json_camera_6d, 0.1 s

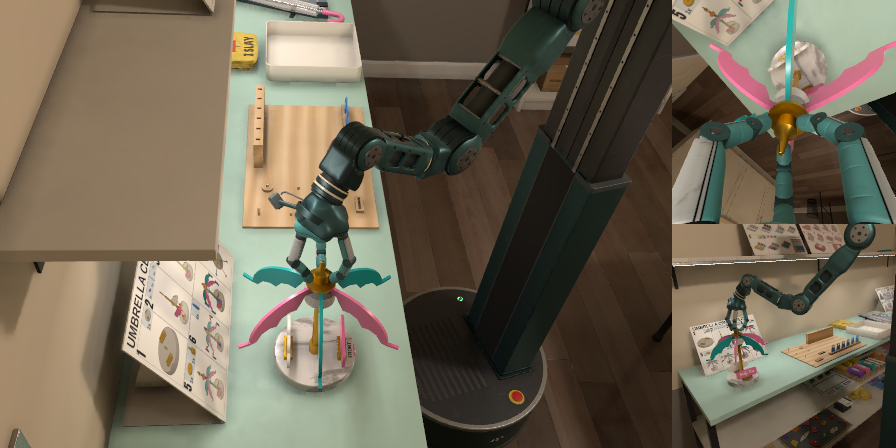R -26 84 1163, -2 82 57, 85 -29 44, 34, tips 0 -25 152, 22 13 152, -21 12 152. Base. Camera 1183, 7 -69 -72
{"arm": {"position": [-0.026, 0.084, 1.163], "rotation": [-0.529, -0.489, 0.693, 0.848, -0.289, 0.444], "gripper": 0.034, "thumb": [0.000, -0.025, 0.152], "index": [0.022, 0.013, 0.152], "middle": [-0.021, 0.012, 0.152]}, "base": [0.000, 0.000, 0.000]}

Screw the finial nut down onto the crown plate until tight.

{"arm": {"position": [-0.027, 0.084, 1.165], "rotation": [-0.529, -0.490, 0.693, 0.849, -0.289, 0.443], "gripper": 0.033, "thumb": [0.000, -0.025, 0.153], "index": [0.022, 0.012, 0.152], "middle": [-0.021, 0.013, 0.152]}, "base": [0.000, 0.000, 0.000]}
